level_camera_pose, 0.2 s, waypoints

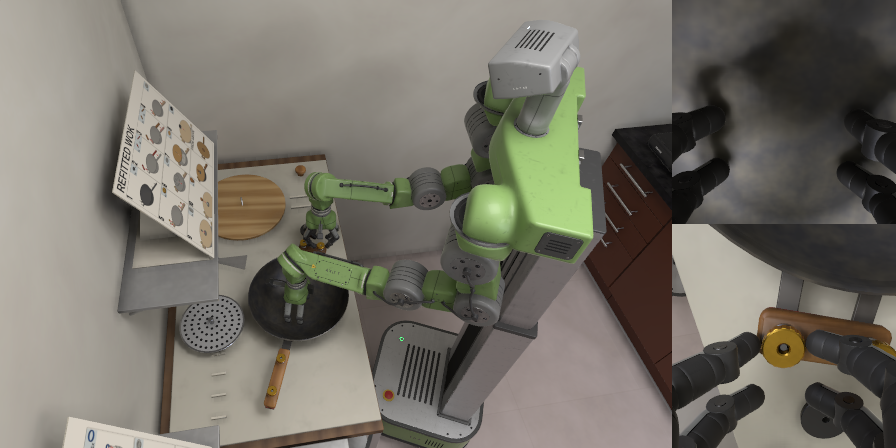R -19 1223 917, 0 100 -1, -100 0 -1, 26, tips 18 -21 147, 18 21 147, -18 21 147, -18 -21 146. L -85 1297 714, 0 100 0, 17 0 99, 70, tips 18 43 147, 18 -43 147, -18 -43 146, -18 43 146. Base. Camera 1327, 2 78 63, 100 -2 0
R495806479500600499400500499026t500500500i500500500m500500500r500500500 L479824428500600500517500599070t500500500i500500500m500500500r500500500 B500500500

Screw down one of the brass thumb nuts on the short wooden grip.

R494806479499600500403499475013t500505500i500494500m500496500r500504500 L479827428500600500516500599071i500499500m500499500r500504501
